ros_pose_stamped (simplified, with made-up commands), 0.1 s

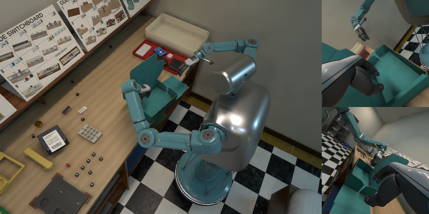R 437 -223 952, 19 38 -90, 40 81 43, 50, tips 15 14 124, 21 79 125, 4 79 125. L 554 72 926, 5 -5 -100, 18 98 -4, 24, tips 15 -28 124, 21 -67 125, 4 -66 125. Base. Camera 121 792 2017, 23 -53 -81, -86 -50 8
right_pose: {position: {x: 0.4371, y: -0.2232, z: 0.9515}, orientation: {x: 0.220, y: 0.951, z: 0.213, w: 0.050}}
right_gripper: {position: 0.0498}
right_thumb: {thumb_x: 0.0152, thumb_y: 0.0144, thumb_z: 0.1242}
right_index: {index_x: 0.0213, index_y: 0.0792, index_z: 0.1253}
right_middle: {middle_x: 0.0042, middle_y: 0.0793, middle_z: 0.1253}
left_pose: {position: {x: 0.5540, y: 0.0716, z: 0.9258}, orientation: {x: 0.092, y: 0.995, z: -0.021, w: 0.025}}
left_gripper: {position: 0.0241}
left_thumb: {thumb_x: 0.0154, thumb_y: -0.0276, thumb_z: 0.1242}
left_index: {index_x: 0.0214, index_y: -0.0669, index_z: 0.1251}
left_middle: {middle_x: 0.0041, middle_y: -0.0663, middle_z: 0.1251}
base: {forward: 0.0000, left: 0.0000, turn_left: 0.000}

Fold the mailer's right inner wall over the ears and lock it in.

right_pose: {position: {x: 0.4370, y: -0.2232, z: 0.9513}, orientation: {x: 0.220, y: 0.951, z: 0.213, w: 0.050}}
right_thumb: {thumb_x: 0.0154, thumb_y: 0.0141, thumb_z: 0.1242}
right_index: {index_x: 0.0213, index_y: 0.0794, index_z: 0.1253}
right_middle: {middle_x: 0.0041, middle_y: 0.0792, middle_z: 0.1253}
left_pose: {position: {x: 0.5535, y: 0.0391, z: 0.9235}, orientation: {x: 0.095, y: 0.994, z: -0.034, w: 0.040}}
left_gripper: {position: 0.0168}
left_thumb: {thumb_x: 0.0154, thumb_y: -0.0315, thumb_z: 0.1242}
left_index: {index_x: 0.0214, index_y: -0.0629, index_z: 0.1251}
left_middle: {middle_x: 0.0041, middle_y: -0.0613, middle_z: 0.1251}
